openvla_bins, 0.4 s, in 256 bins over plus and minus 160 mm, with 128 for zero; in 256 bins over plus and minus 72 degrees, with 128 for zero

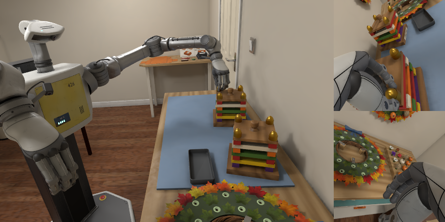R -223 140 453, 8 91 41, 79 19 -59, 30, tips 15 28 134, 25 73 135, 7 74 135, -11 74 132. L 279 -125 1145, 9 91 41, -25 -38 89, 16, tips 16 -34 134, 26 -67 135, 5 -66 135, -11 -62 132. Base. Camera 558, -8 -91 -42

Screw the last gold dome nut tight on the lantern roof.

128 128 128 128 128 128 74 128 128 128 128 128 128 128 128 128 128 128 128 128 128 128 130 151 139 3 127 128 128 128 128 128 128 127 129 128 128 128 128 128 128
